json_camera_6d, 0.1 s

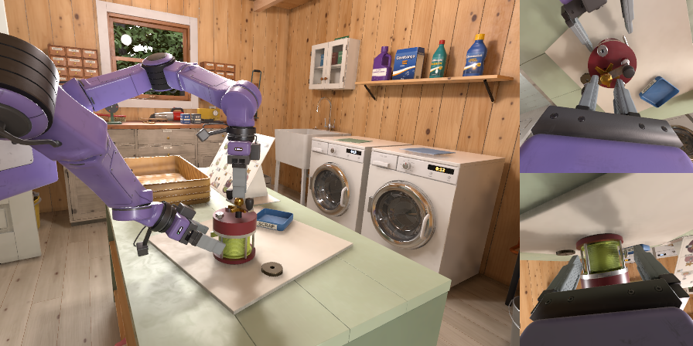R -124 164 733, 68 47 56, -53 -22 82, 94. L -49 42 711, -4 97 23, 4 -23 97, 30. Base. Camera 394, 4 -97 -23
{"right": {"position": [-0.124, 0.164, 0.733], "rotation": [-0.510, 0.854, -0.102, -0.527, -0.217, 0.822], "gripper": 0.094}, "left": {"position": [-0.049, 0.042, 0.711], "rotation": [-0.999, -0.045, 0.027, 0.037, -0.229, 0.973], "gripper": 0.030}, "base": [0.000, 0.000, 0.000]}

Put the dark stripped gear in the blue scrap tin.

{"right": {"position": [-0.150, 0.147, 0.714], "rotation": [-0.509, 0.855, -0.102, -0.528, -0.216, 0.821], "gripper": 0.094}, "left": {"position": [-0.034, 0.007, 0.692], "rotation": [-0.998, -0.025, -0.054, -0.047, -0.232, 0.972], "gripper": 0.030}, "base": [0.000, 0.000, 0.000]}
